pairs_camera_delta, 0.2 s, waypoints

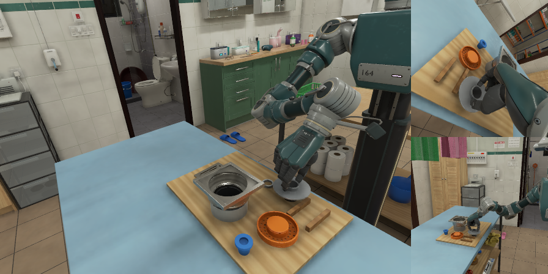R 215 112 565, 0 82 58, -82 33 -47, 20, tips 15 21 125, 15 70 126, 6 43 74, -10 41 66, -21 39 59. Base. Camera 434, -9 -89 -45

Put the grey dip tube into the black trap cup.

position x=+0 y=+1 z=+1 rotation rx=+0.1 ry=+0.0 rz=-0.1 grip=-17 thumb thumb_x=+1 thumb_y=+11 thumb_z=-2 index index_x=+1 index_y=-6 index_z=-2 middle middle_x=+0 middle_y=+0 middle_z=-2 ring ring_x=+0 ring_y=+0 ring_z=-3 little little_x=+0 little_y=+0 little_z=-2
